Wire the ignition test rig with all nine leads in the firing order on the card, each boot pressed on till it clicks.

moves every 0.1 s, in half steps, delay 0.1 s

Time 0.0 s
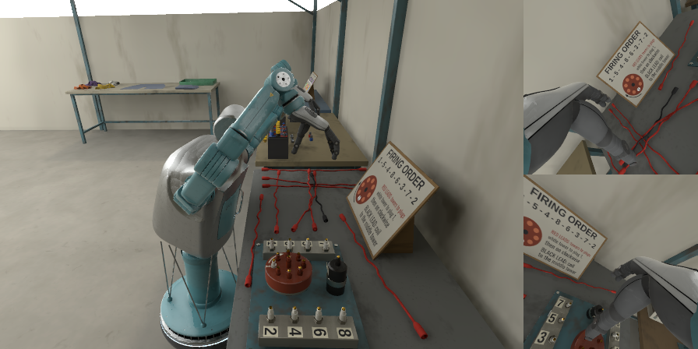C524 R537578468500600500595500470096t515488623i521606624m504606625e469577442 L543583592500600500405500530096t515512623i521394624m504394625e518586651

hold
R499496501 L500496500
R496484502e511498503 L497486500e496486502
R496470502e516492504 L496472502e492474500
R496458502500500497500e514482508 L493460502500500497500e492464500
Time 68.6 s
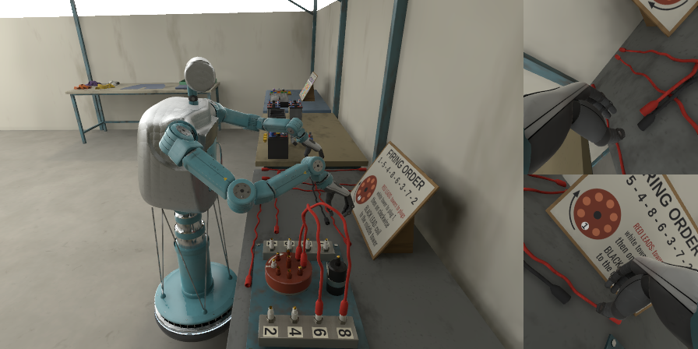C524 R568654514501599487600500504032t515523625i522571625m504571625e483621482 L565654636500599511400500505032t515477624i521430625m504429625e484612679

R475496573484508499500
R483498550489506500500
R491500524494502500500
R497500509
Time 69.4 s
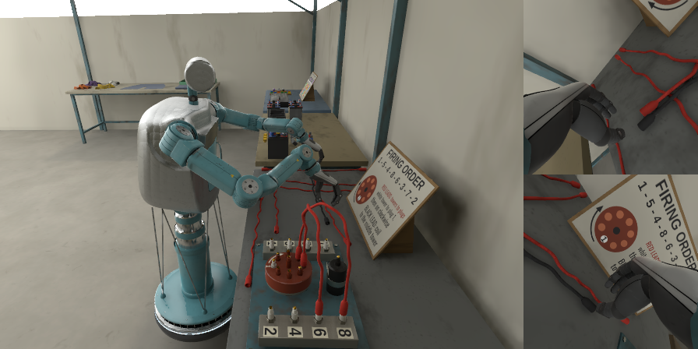C524 R563654527500597476600500500032t515523625i522571625m504571625e485622490 L564656635501600510400500504032t515477624i521430625m504429625e484612679

R491544497 L484550476493496502500t500497500i500501500m500501500
R491552497497498500500 L487552482494496500500t500492499i500505500m500502500
R491554497 L490550490t501488497i499508498m500504499
R496548499e490512496 L493542496t500504501i500499501m500500501
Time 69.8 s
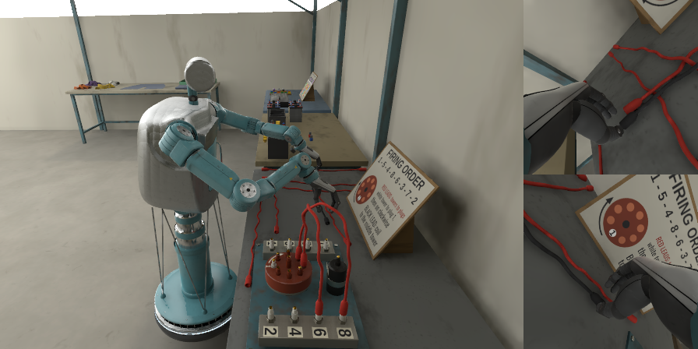C524 R561664527500597474600500501032t515523625i522571625m504571625e482626490 L561666631500600506400500502018t516467623i521436624m504432624e482617678

R494536500 L493528499499498501500i500495501
R493526499 L489518500499494501500t499510502m500498501
R493518502 L482508499500490500500
R494512500 L479504496501486499500
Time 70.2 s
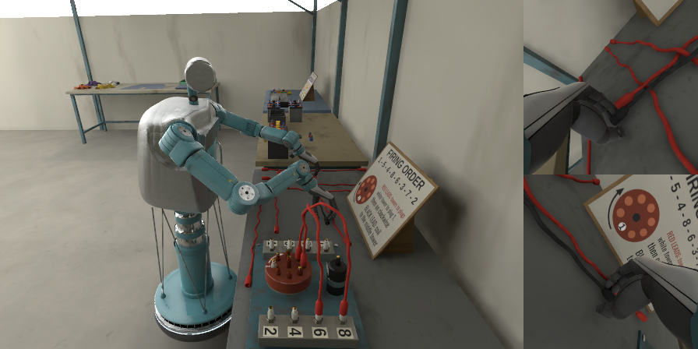C524 R560670527501597474600499501033t515523625i522571625m504571625e481628489 L559671631500600505400500498029t515475624i521431626m504431625e481619678

L479500496500486500500
L482500496500486500500
Ri499499500 L490500490500490500500
L498502484
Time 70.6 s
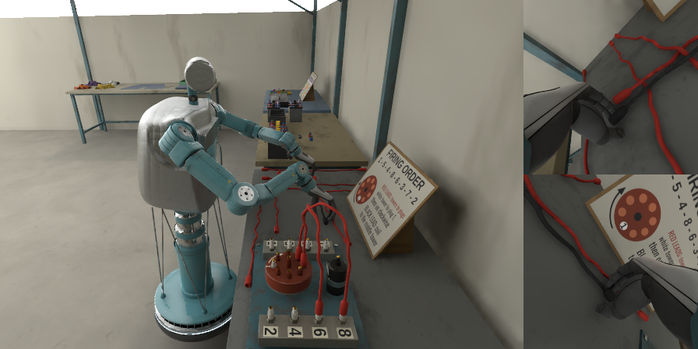C524 R559671527501597474600499501033t515523625i521571625m504571625e480628489 L555671630500600505401500488030t515475624i521431626m504431625e480620677

Ri499499501 L502504483
L503504489
L503502494
Ri500499500
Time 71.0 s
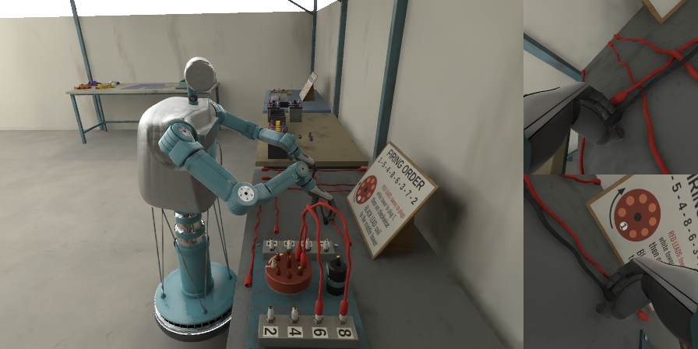C524 R559671527501597474600499501032t515523625i521570626m504571625e480628489 L556671627500600505401500488029t515475624i521431625m504431625e481621676

hold
hold
R500502494t500507500i500493500m500495500 Lt500495500i500505500m500505500
R498502490
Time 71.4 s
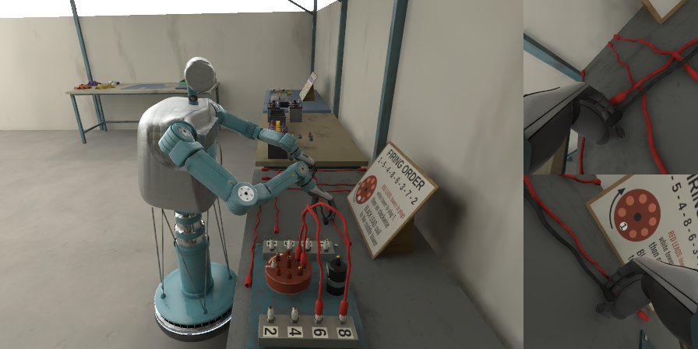C524 R559671527501597474600499501030t515525625i521569626m504570625e480628489 L556671627500600505401500488028t515475624i521432625m504432625e481621675

R500502492t500507499i500493499m500495500 L499502499t500495500i500505500m500505500
Rt500506499i500492499m500495500 Lt500496500i500506500m500506500
Rt500505500m500495500 Lt500496500i500506500m500505500
Ri500497500m500495500 Lt500496500i500507500m500506500
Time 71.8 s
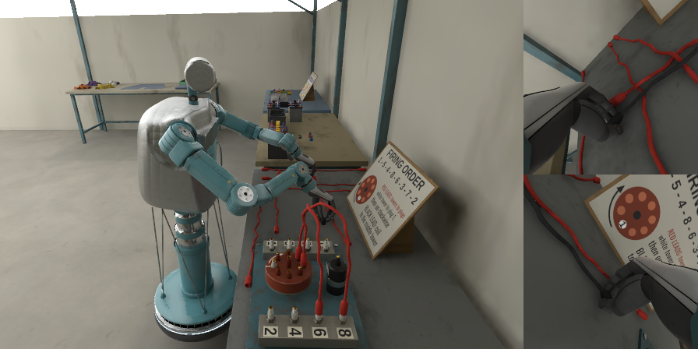C524 R559671525501597474600500501016t515532625i521562626m504563625e480628488 L556671627500600505401500488016t515469625i521437626m504438626e481621675

Rt500498500i500500499m500495500 Lt500501500i500507499m500501499
Rt500503499i500497499m500499500 Lt500495498i500505498m500502498
Rt501511497i500492498m500498499 Lt501486496i500509497m500504498
R499498499t501519494i500488497m500496498 L500500500t502478492i499512495m500506497
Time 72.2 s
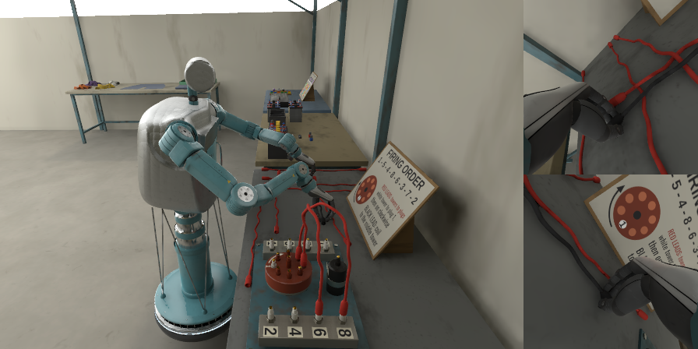C524 R559671525501597474600500501014t515532625i521561626m504561626e480628489 L556671627500600505401500488014t515469624i521440626m504440625e481621675

R499480499t502523492i499485495m500493497 L500482500499498501500t502478493i499513495m500507498
R500458500504502501500t502521492 L500458500496498499500i499514495m500508497
R502438504513508498500t502515495i499489496m501495497 L501438499489498497500t502480493e502474518
R500428506521516498500 L501430496480498498500
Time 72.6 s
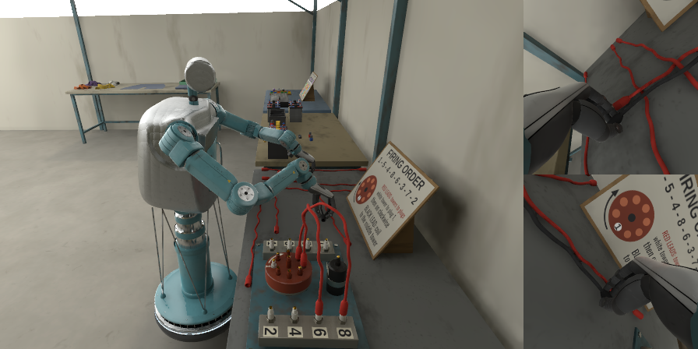C524 R559663526500598478600500499012t515534624i520561626m504560625e481626487 L556664627500600501401500487012t515467624i521440626m504440625e481619677

R496418507527520498500m501495498 L504420493474498498500
R493412510530520498500t501515495 L510412493470498497500
R490410513531522496500t501516495 L515410493470498497500
R489412514531522496500 L522412494470496497500
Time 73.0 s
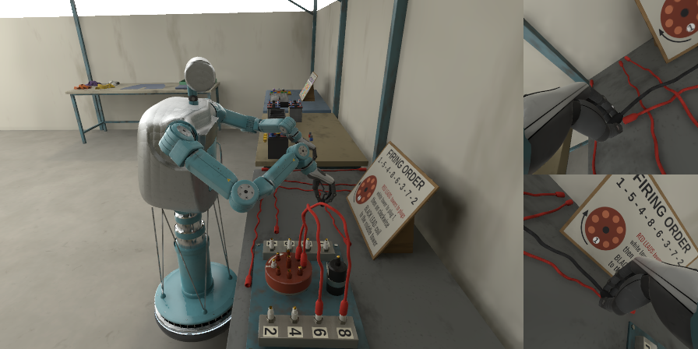C524 R558646528501600499599499483012t515533624i521560626m504560625e483623487 L558646624503598481401500485012t515467624i521440626m504440625e481613681

R488414519531522493500t502518494i500487496m500494498e511484503 L531416493469496495500
R486416523531522493500t502521493i500486495m500494497 L535418495469496495500
R487418526529522492500t502518494i499487496 L539418493470496494500
R485420530529522489500t501516495i499489496m500495498 L542420493470496494500
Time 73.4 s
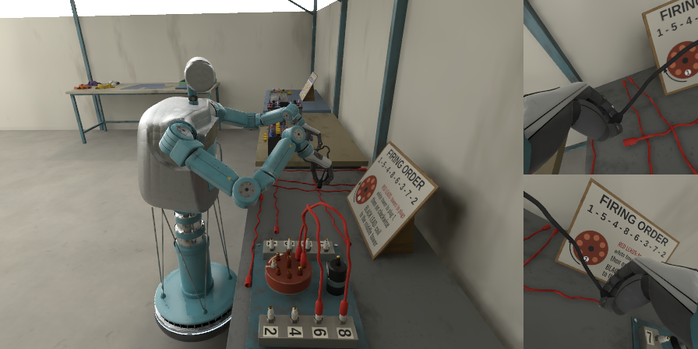C524 R555628534507597521595500468012t515534624i521560626m504561625e485621488 L565628622507592460402500482012t515467624i521440626m504440625e484610681

R487422534528522488500t501515495 L547424494470496494500e519480488
R488424536528522488500t501516495 L548426493470496494500
R491426541528522488500t501515495 L546428492470498494500
R491430544528522485500e519482529 L546430489470498494500
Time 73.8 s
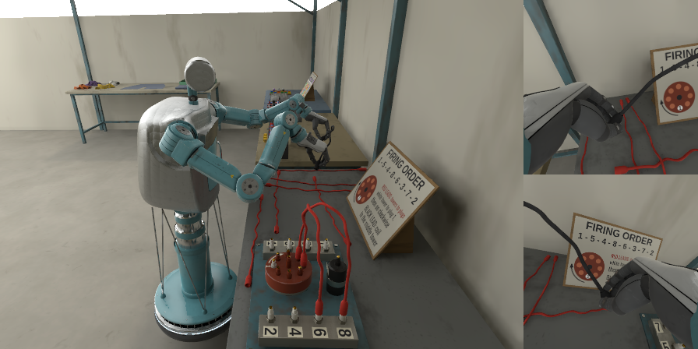C524 R553611542521590539588500453012t515533624i521560626m504561625e488619495 L575612620511580442402500480012t515467624i521440626m504440625e488606677

R494432547526522484500t502516495e520470514 L545432487470496494500
R497434547526522484500t502515495e521460509 L542434485470496491500
R501438551526522481500e521456509 L539438485470496491500
R503440552525522480500e522456512 L536444485470496494500
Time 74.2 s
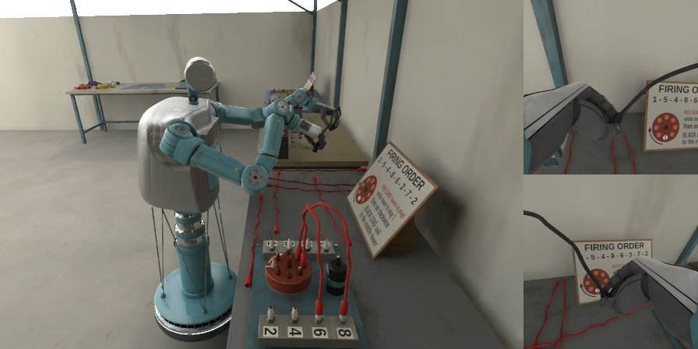C524 R553597553539577550579500439012t515533624i521560626m504560625e493612498 L584597616516565426402500478012t515467624i521440626m504440625e493603671

R507444551525522480500t501517494i499488496e520454516 L531444482470494494500
R510446551523522478500t501515495i499489496e519452518 L525448482470494491500
R511450549522522477500e518450522 L519450482470496491500
R514454546522522477500e516450524 L515456481470496491500
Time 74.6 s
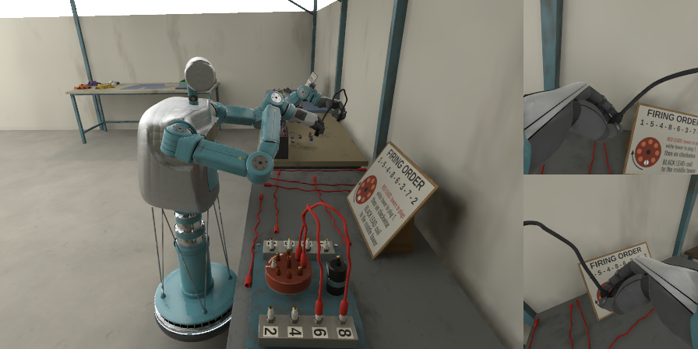C524 R556584564559561554568500426012t515533624i521560626m504560625e497601502 L590585612522546414403500475012t515467624i521440626m504440625e496602667

R518460545521522475500e514458529 L509458479470496491500
R520464543521522475500e510474542 L504464479471496492500
R519472540518522475500 L497474480471496492500
R519480535516520474500 L492480479471496492500
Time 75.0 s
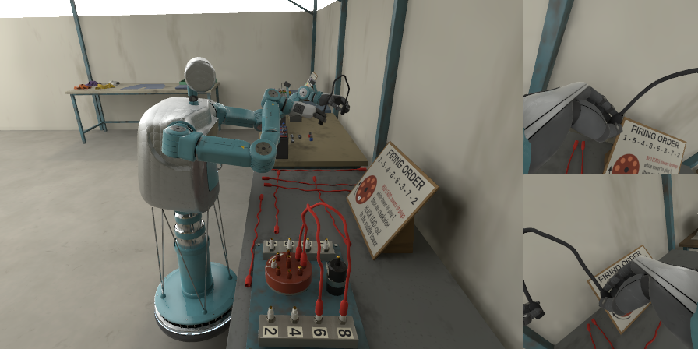C524 R561576573576541550555500416012t515533624i521560626m504560625e499595510 L591576608526526407404500473012t515467624i521440626m504440625e497606664

R518490528514518477500t502517495 L490492482474498492500
R515498522511516480500t501516495 L488498483479498494500
R507502513507510487500 L491502489487498496500
R502502504
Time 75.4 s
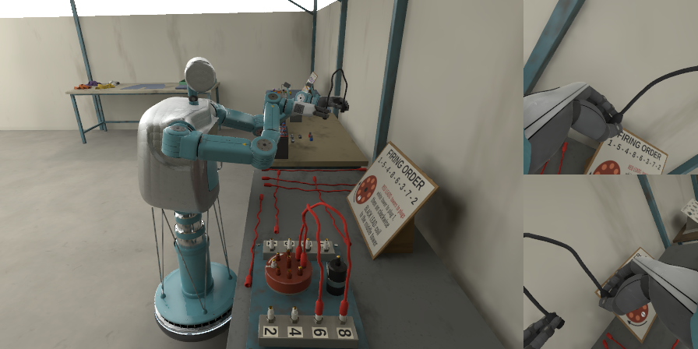C524 R564574577586526544545500411012t515533625i521560626m504560625e499596517 L589575604529511405404500471012t515467624i521440626m504440625e495612663

hold
hold
hold
hold
R500500500
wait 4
B500499497
B501498489
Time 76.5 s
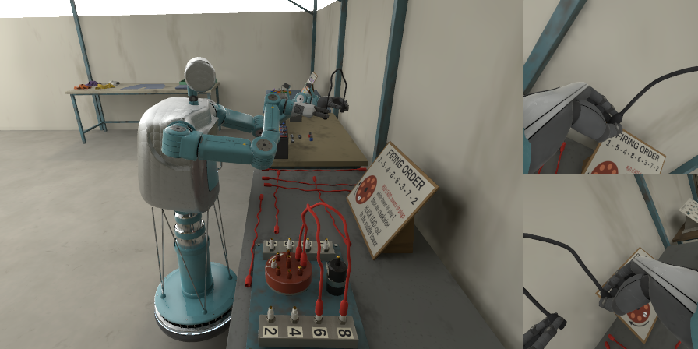C524 R564574577586526544545500411012t515533625i521560626m504560625e498597517 L589575604529510405404500471012t515467624i521440626m504440625e495612662

Lt501480493m501507497 B502497478
B503495468
B504493458
B505492448
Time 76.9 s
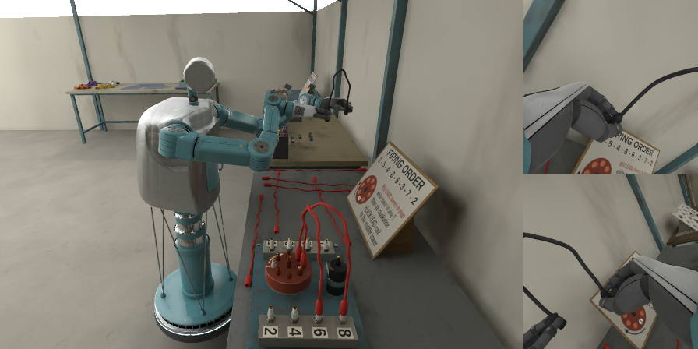C524 R565574564589526537538500408012t515533625i521560626m504560625e494597507 L592575589522510403402500478012t515467624i521440626m504440625e504612652

B506491440
B507489434
B507488429
B507488424
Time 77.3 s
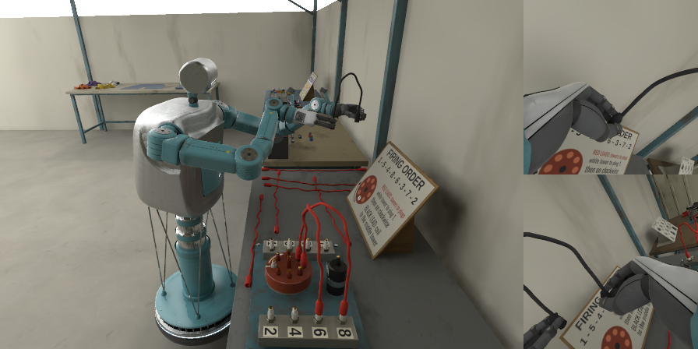C524 R562574530595526520520500402012t515533625i521560626m504560625e481597486 L593575550503510401400500497012t515467624i521440626m505440625e519612627

B507488422
B507487421
B507487422
B507488424
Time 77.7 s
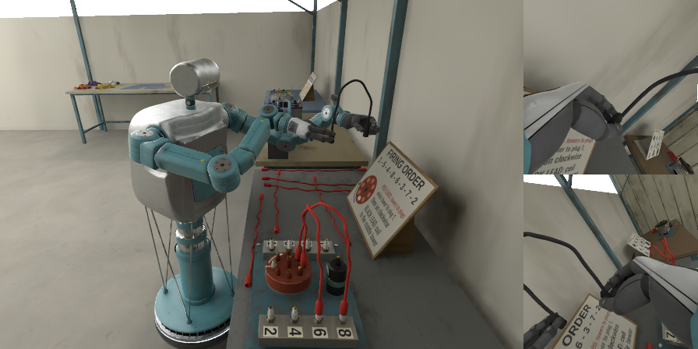C524 R550574489597526497497500400012t515533625i521560626m504560625e461597466 L585575501479510403402500521012t515467624i521440626m505440625e531612593

B507489427
B506490432
B506490439
B505491447
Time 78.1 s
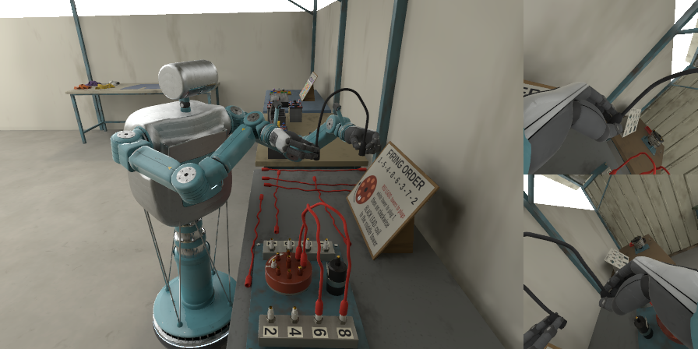C524 R531574456594526476475500403012t515533625i521560626m504560625e440597452 L568575460459510409409500541012t515467624i521440626m505440625e535612562

B504493456
B503495466
B503497476
B502498487
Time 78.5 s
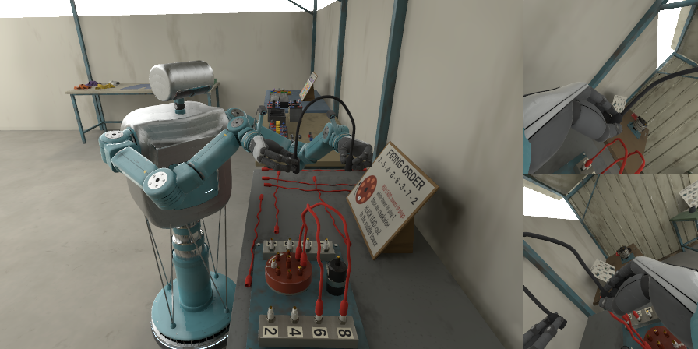C524 R517574438590526465464500407012t515533625i521560626m504560625e428597447 L554575438448511415415500552012t515467624i521440626m505440625e534612546

hold
hold
hold
hold
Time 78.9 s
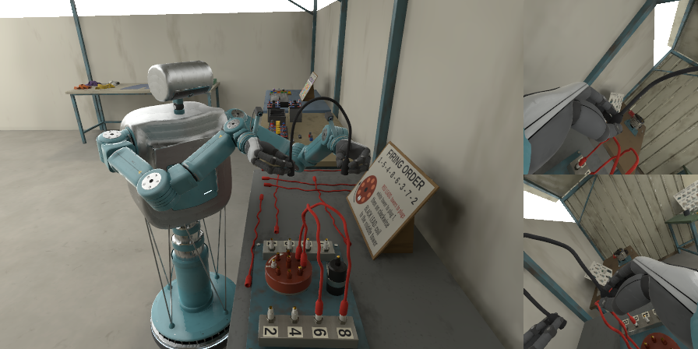C524 R515574437590526463462500407012t515533625i521560626m504560625e427597447 L552575436447510416415500553012t515467624i521440626m505440625e534612545

hold
hold
hold
hold
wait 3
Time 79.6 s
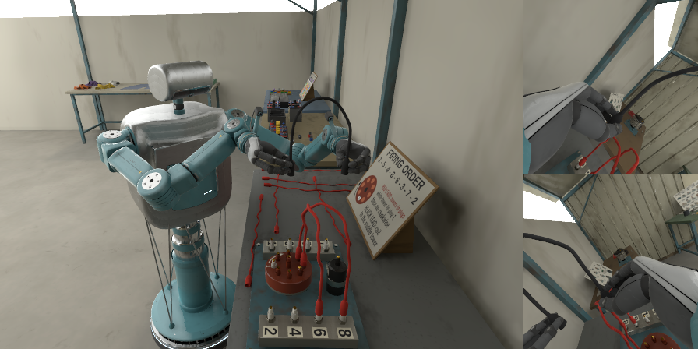C524 R515574437589526463462500407012t515533625i521560626m504560625e427597447 L552575436447510416415500553012t515467624i521440626m505440625e534612545

hold
R500504492499500504500 L500510492501500499500
R498514484497500511500 L501526482504500496500
R498534479496502516500 L501550476504502496500
R501556479496502516500 L501572479506502497500
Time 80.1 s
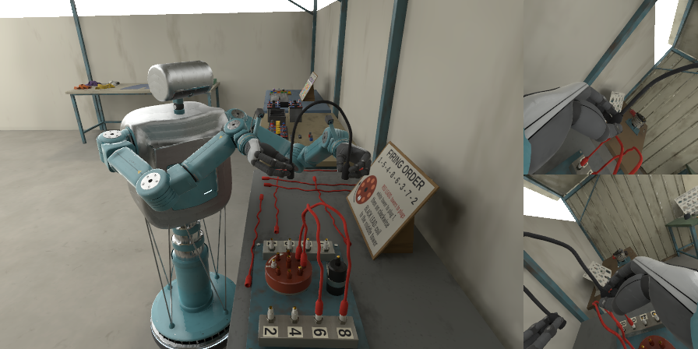C524 R515578434587531462462496408012t515533625i521560626m504560625e426597446 L552580433447513416416501554012t515467624i521440626m505440625e533613544

R501580487e483536495 L500592489504500498500
R500594494e479548496 L500598497
R499604499e479554502 L500602500
R500604500e480554506 L500602500
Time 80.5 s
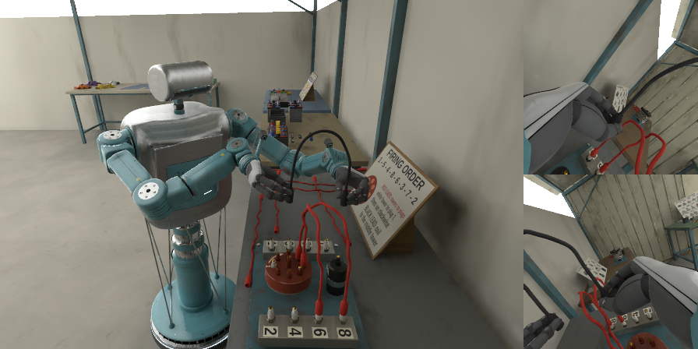C524 R515597432586534462462493408012t515533625i521560626m504560625e422606445 L552600431447515417416500554012t515467624i521440626m505440625e530622546

R500604500e480552509 L499600499
R500602500e482548510 L500598500
R500592500e485542513 L500586500
R500576500e488534513 L500570500
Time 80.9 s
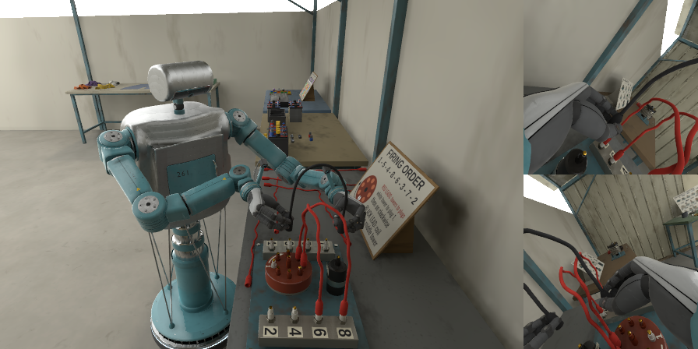C524 R515618432586534462462493408012t515533625i521560626m504560625e418617447 L552621431447515417416500554012t515467624i521440626m505440625e525629548

R500552500e492522509 L500546500
R500530500 L500530500
R500514500
L500504500
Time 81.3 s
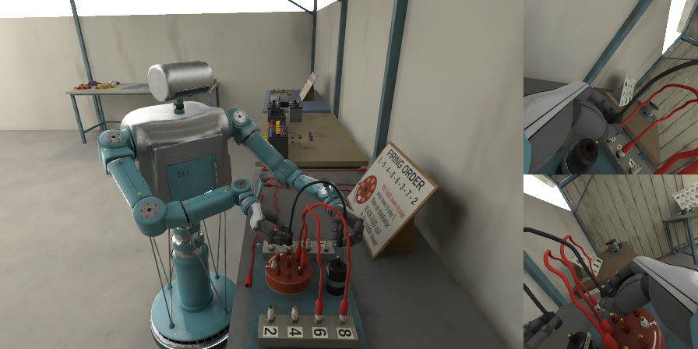C524 R515626432586534462462493408012t515533625i521560626m504560625e417620449 L552628431447515417416500554012t515467624i521440626m505440625e523631547

hold
hold
R499512501496500499500 L499510501500500497500
R499526501491498497500 L497524500
R497540500490498496500 L497536500
